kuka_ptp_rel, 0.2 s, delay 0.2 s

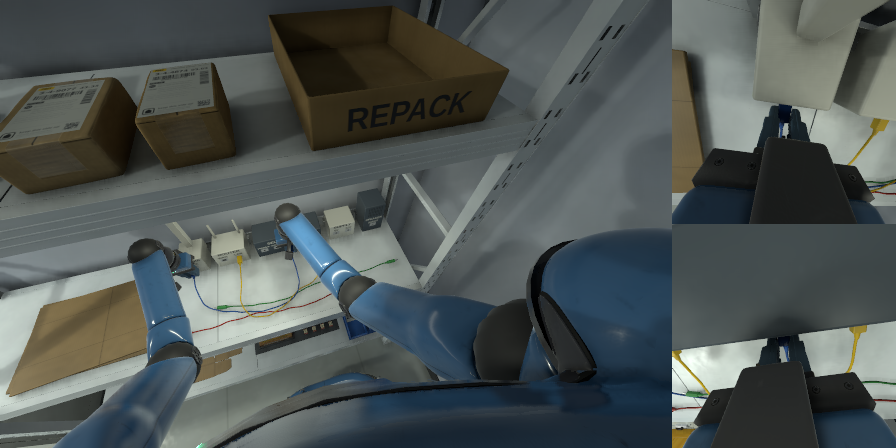R joints -21 31 63 1 -86 22, 614 -3 53, 14 7 -99, -1 -100 -7, 17. L joints 16 26 72 7 -88 -16, 615 344 53, 21 -7 -98, -1 -100 7, 17. Torso joints 789. Base. Camera 101 -22 828, 59 -18 -79, -29 -96 0

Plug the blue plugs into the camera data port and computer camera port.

R: PTP_REL {A1 0.15, A2 0.91, A3 -1.70, A4 -0.26, A5 1.32, A6 -0.24}
R: GRIP(0.0)
L: PTP_REL {A1 0.00, A2 0.72, A3 -1.35, A4 0.43, A5 1.37, A6 -0.19}
L: GRIP(0.0)
